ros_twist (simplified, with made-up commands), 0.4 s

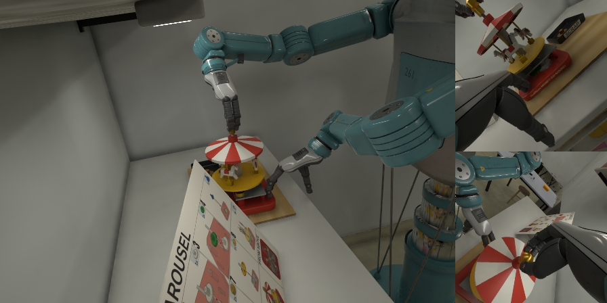R 583 -80 1048, 0 0 -100, -12 99 0, 19, tips 14 29 124, 24 62 126, 6 63 125. L 446 -39 837, 15 1 -99, -99 -6 -16, 96, tips 15 12 123, 24 -106 124, 6 -106 125. Base. Camera 624 678 1338, -3 -90 -44, -99 9 -13

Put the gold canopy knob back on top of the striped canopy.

right_twist: {linear: {x: 0.000, y: -0.001, z: -0.006}, angular: {x: 0.00, y: 0.00, z: 0.00}}
right_gripper: {position: 0.004}
right_thumb: {thumb_x: 0.000, thumb_y: 0.000, thumb_z: 0.000}
right_index: {index_x: 0.000, index_y: 0.000, index_z: 0.000}
right_middle: {middle_x: 0.000, middle_y: 0.000, middle_z: 0.000}
left_twist: {linear: {x: 0.000, y: 0.000, z: 0.000}, angular: {x: 0.00, y: 0.00, z: 0.00}}
left_gripper: {position: 0.096}
left_thumb: {thumb_x: 0.000, thumb_y: 0.000, thumb_z: 0.000}
left_index: {index_x: 0.000, index_y: 0.000, index_z: 0.000}
left_middle: {middle_x: 0.000, middle_y: 0.000, middle_z: 0.000}
cmd_vel: {linear: {x: 0.000, y: 0.000}, angular: {z: 0.000}}
